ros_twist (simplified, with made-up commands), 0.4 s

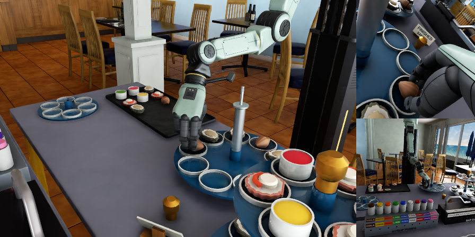R 631 304 78, 0 0 -100, 60 80 0, 28, tips 20 32 149, 31 80 150, 8 77 150, -13 51 67. Base. Camera 903 1034 517, -27 -86 -43, -96 29 1

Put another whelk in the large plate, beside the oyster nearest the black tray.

twist: {linear: {x: 0.000, y: 0.001, z: -0.006}, angular: {x: 0.00, y: 0.00, z: 0.05}}
gripper: {position: 0.029}
thumb: {thumb_x: -0.002, thumb_y: -0.033, thumb_z: 0.007}
index: {index_x: 0.002, index_y: 0.020, index_z: 0.004}
middle: {middle_x: 0.001, middle_y: 0.015, middle_z: 0.005}
ring: {ring_x: 0.000, ring_y: 0.000, ring_z: 0.000}
cmd_vel: {linear: {x: 0.000, y: 0.000}, angular: {z: 0.000}}
